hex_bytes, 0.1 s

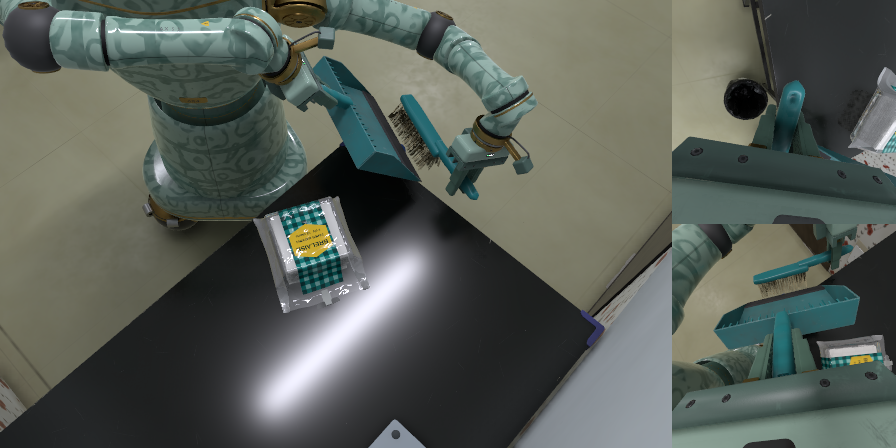R -9 848 699, 51 83 22, 39 0 -92, 22. L 247 1040 635, -27 93 -25, -86 -35 -37, 22. Camera 1097, 1 88 47, 100 -1 0

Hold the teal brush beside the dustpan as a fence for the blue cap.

800800800800800800FFF7FF7A67FD800800800FFF
